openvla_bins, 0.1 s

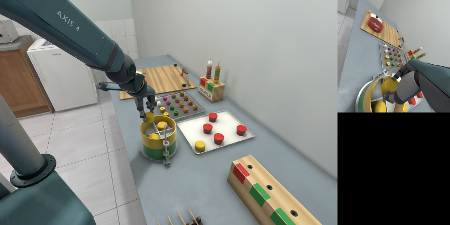R -74 7 636, 8 85 52, 39 -50 77, 20, tips 15 22 125, 15 71 125, 7 44 69. Base. Camera 1382, -2 -81 -58

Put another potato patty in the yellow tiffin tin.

128 128 128 127 128 128 16 128 128 128 128 128 128 128 128 128 128 128 128
